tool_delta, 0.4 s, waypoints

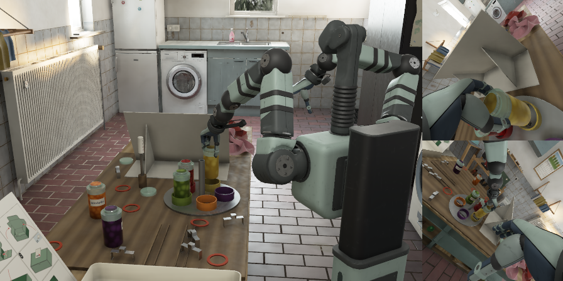R 300 388 1523, 1 100 0, -97 1 23, 81, tips 13 -10 103, 18 89 104, 3 90 105, -11 90 102. L 1 553 1547, -1 100 1, 53 1 -85, 52, tips 12 -7 105, 20 -72 106, 6 -72 106, -9 -36 47. Base. Camera 720, 0 31 95, 100 0 0

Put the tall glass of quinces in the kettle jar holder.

R500500500500500500500t500500500i500500500 L500501507500500500485t502471494i498516499m500514498r500500500 B500500500
